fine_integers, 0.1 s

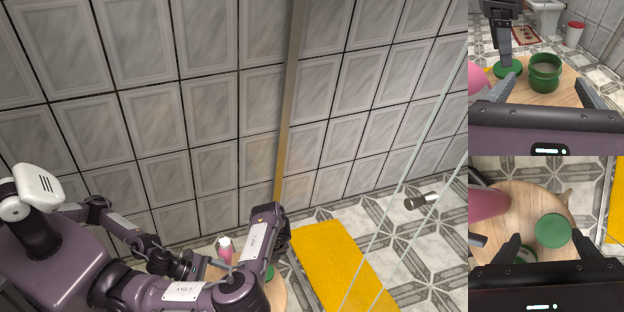R 408 -412 514, 0 20 -98, 74 -66 -14, 84. L 282 -352 529, 28 -90 -35, -96 -29 0, 98. Camera -132 -608 1530, 64 34 -69, 46 -89 -1
40844,-41247,51444,-27027,-11985,-1131,8392,28169,-35198,52886,17205,-12692,11938,9756

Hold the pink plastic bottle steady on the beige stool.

40255,-40838,52686,-24693,-13157,-2238,7756,27250,-32736,55652,17499,-12922,11681,5756
